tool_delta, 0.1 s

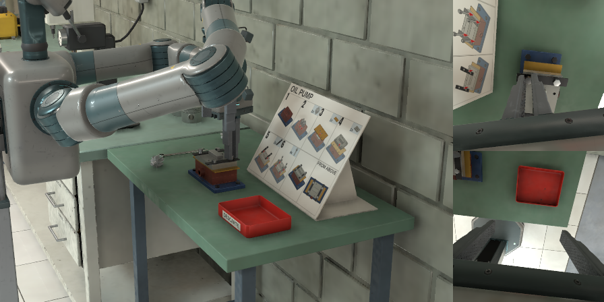R -23 476 1697, 0 100 0, 42 0 -91, 128. L 12 663 1986, 0 100 0, -75 0 -66, 12. Camera 756, 0 31 95, 100 0 0

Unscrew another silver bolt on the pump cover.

R500500500500500500500 L500500500500500429488
